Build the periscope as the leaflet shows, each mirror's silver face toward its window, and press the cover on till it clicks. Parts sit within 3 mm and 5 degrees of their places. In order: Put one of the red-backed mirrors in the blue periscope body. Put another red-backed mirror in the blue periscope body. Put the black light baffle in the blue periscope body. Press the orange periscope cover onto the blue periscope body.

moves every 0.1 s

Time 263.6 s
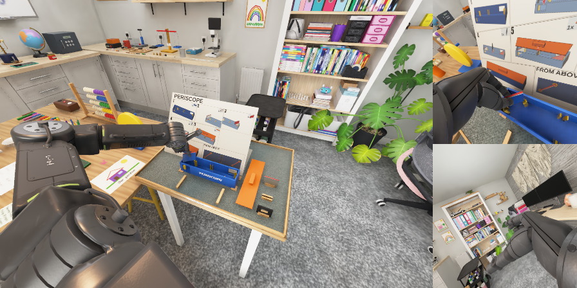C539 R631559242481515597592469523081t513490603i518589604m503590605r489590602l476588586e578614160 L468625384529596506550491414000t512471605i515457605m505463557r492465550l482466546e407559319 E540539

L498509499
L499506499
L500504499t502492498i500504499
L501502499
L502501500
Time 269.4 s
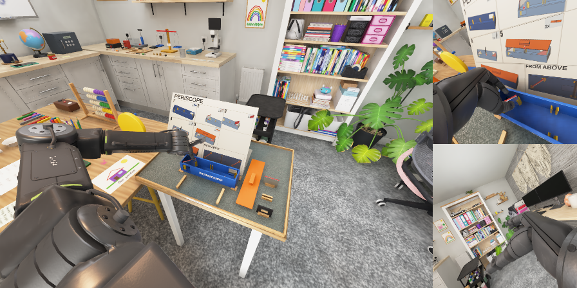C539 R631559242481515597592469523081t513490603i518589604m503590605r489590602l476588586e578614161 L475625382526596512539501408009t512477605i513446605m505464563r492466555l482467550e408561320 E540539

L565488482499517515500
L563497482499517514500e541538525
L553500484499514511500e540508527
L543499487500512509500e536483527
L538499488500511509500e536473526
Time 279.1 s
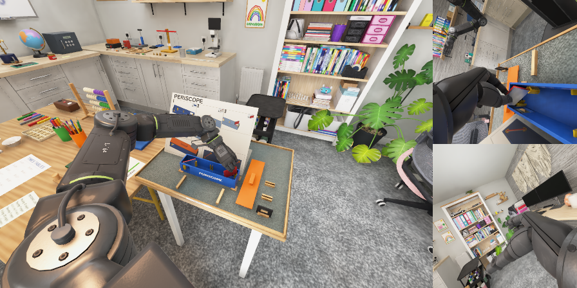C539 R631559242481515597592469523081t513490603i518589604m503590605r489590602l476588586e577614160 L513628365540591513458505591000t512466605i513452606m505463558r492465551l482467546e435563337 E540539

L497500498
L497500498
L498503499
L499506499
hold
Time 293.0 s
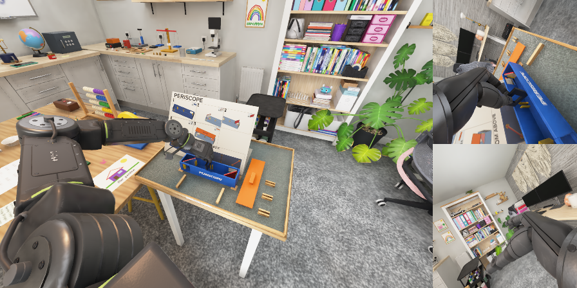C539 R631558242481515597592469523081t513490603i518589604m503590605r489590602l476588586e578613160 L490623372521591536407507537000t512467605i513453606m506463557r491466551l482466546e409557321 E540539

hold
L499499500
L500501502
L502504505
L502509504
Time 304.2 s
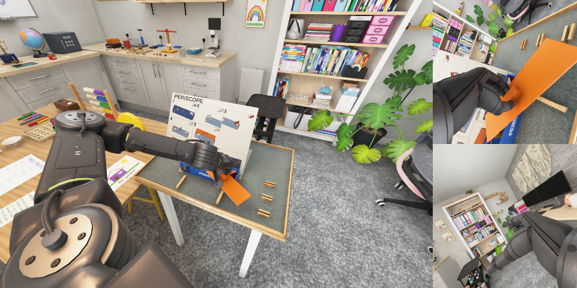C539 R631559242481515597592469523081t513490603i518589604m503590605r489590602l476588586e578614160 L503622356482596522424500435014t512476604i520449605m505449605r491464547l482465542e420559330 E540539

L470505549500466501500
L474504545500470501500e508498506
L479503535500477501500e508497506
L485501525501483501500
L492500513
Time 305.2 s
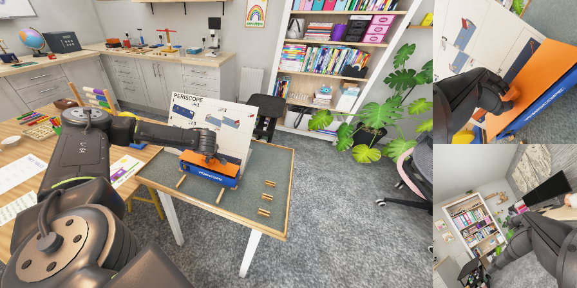C539 R631558242481515597592469523081t513490603i518589604m503590605r489590602l476588586e578613160 L491624375473596512460500408014t512476604i520449605m505449605r491464546l482465542e423558332 E540539

hold
L500501498
L501505498500499499500
L502507498
L501507498
L501506498501500499500
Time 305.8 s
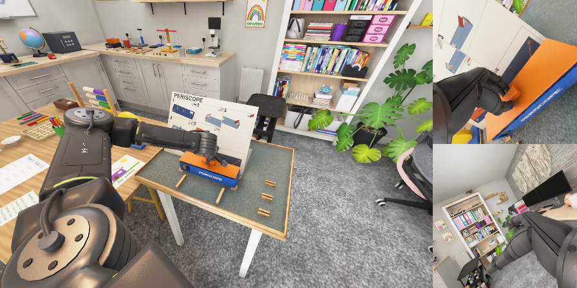C539 R631558242481515597592469523081t513490603i518589604m503590605r489590602l476588586e578613160 L492626374474596511461500408014t512476604i520449605m505449605r491464546l482465542e423558332 E540539

L500506499
L500505499
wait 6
L500500499
hold
hold
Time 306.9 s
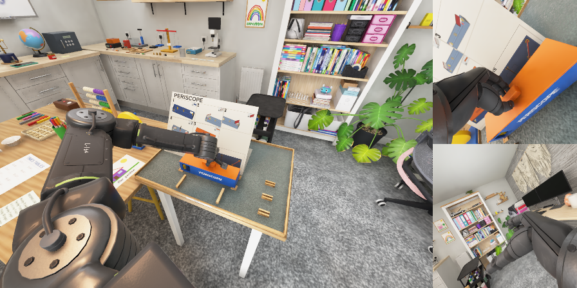C539 R631558242481515597592469523081t513490603i518589604m503590605r489590602l476588586e578613160 L492628374475596512461501408014t512476604i520450605m505449605r491464546l482465542e424559332 E540539

hold
L499502499
L499504499t502489497
L499505499
L499507499
L499508499
L499509499
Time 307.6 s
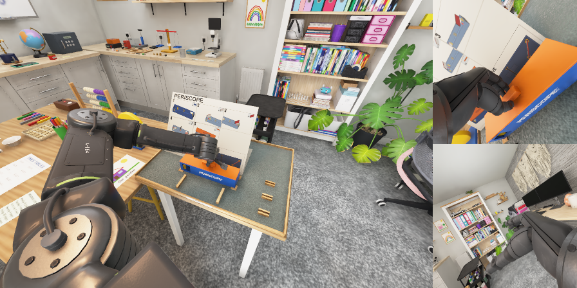C539 R631558242481515597592469523081t513490603i518589604m503590605r489590602l476588586e578613161 L492628375475596513461502408013t512476604i519450605m505450605r491464546l482465542e424559333 E540539

hold
hold
L499504499
L499501499t501492498i500504499m500504498
L499500499t500497500i500501500m500501500
Lt500501500i500499500m500499500
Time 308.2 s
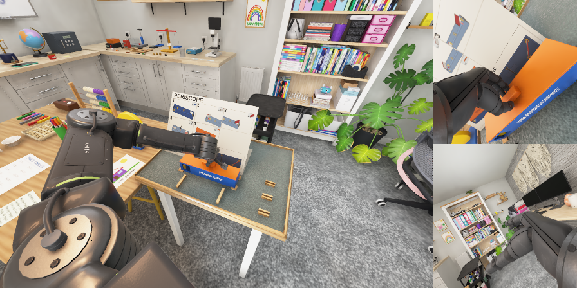C539 R631558242481515597592469523081t513490603i518589604m503590605r489590602l476588586e578613160 L492628375475596512461501408015t512477604i519450605m505449605r491464546l482465542e424559332 E540539

Lt500501500m500499500
Lt500502500i500498500m500498500
Lt500502500i500497500m500497500
Lt500504500i500495500m500496500
Lt500502500i500495500
Li500495501
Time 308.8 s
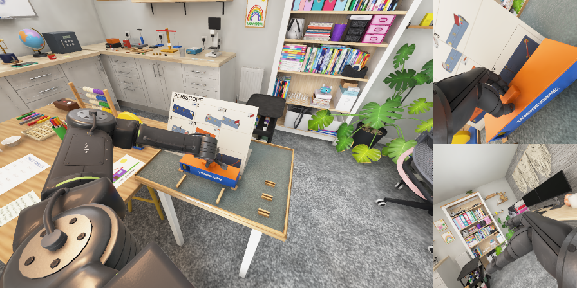C539 R631558242481515597592469523081t513490603i518589604m503590605r489590602l476588586e578613160 L492628374475596512461501408023t511481604i519445604m505444605r491464546l482465542e424559332 E540539

Lt500499500i500496501
L499498500t501501500i500493501m500497500r500501501l500501501
L499488500t501507500i501485500m500490500r500501503l501502502
L500476499500502500500t501511500i501480499m500486500r500501506l500501503
L500464493502507499500i501490500r500501505l501502504
L500459488503512498500t500506500i500498500l500501504
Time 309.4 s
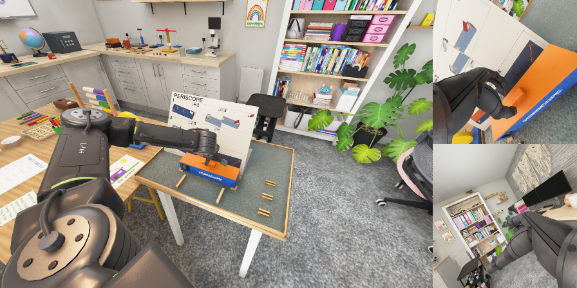C540 R631558242481515597592469523081t513490603i518589604m503590605r489590602l476588586e578613160 L492622374475596513458501409048t512489604i520427604m505431605r491466552l482466546e421558331 E540539

L500460484504517498500i500503501r500500502
L500463482505519497500r500500502l500500502
L500466482505521497500
L500468482505520497500r500500502l501500501
L500473485504517498500l501500501
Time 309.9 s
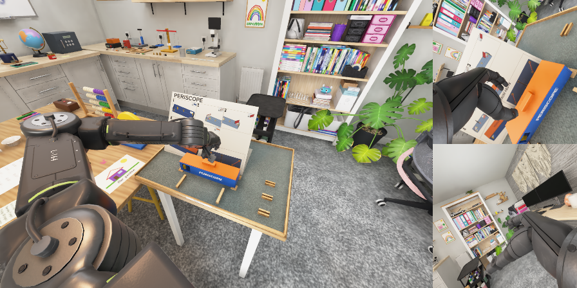C539 R631558242481515597592469523081t513490603i518589604m503590605r489590602l476588586e578613160 L493606367484595526435510425050t512492604i520429605m505429605r491466555l482467549e410557323 E540539

L500479488504513498500
L500488493
hold
L500499499500501500500
hold
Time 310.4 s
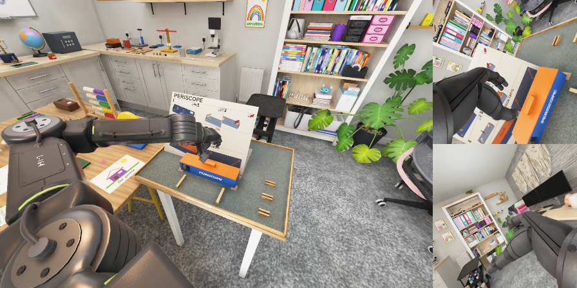C539 R631558242481515597592469523081t513490603i518589604m503590605r489590602l476588586e578613160 L493600364489595531427513433050t512492604i520429605m505429605r491466555l482467550e407557319 E540539

hold
hold
L499499499
hold
hold
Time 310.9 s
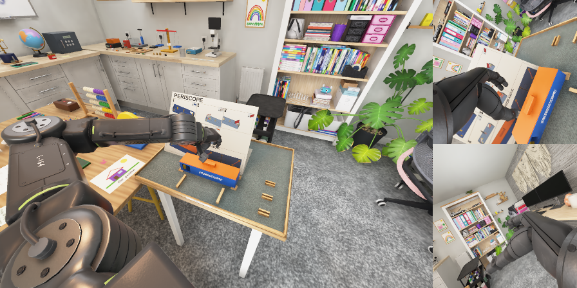C539 R631558242481515597592469523081t513490603i518589604m503590605r489590602l476588586e578613160 L493600364489595530427513433050t512492604i520429605m505429605r491466555l482467550e407557319 E540539

hold
hold
hold
hold
hold
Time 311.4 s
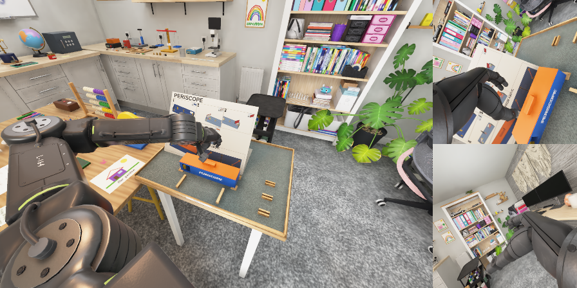C539 R631558242481515597592469523081t513490603i518589604m503590605r489590602l476588586e578613160 L493600364489595530427513433050t512492604i520429605m505429605r491466555l482467550e407557319 E540539

done
